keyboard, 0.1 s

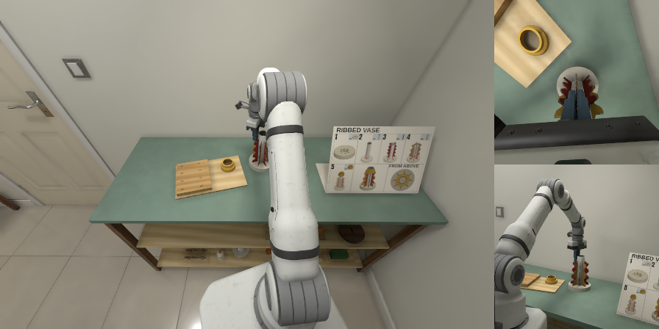R 40 567 735, 0 100 1, 40 -1 91, 2. Camera 1525, 0 71 70, 100 0 0

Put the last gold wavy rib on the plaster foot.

> f1 s1 x2
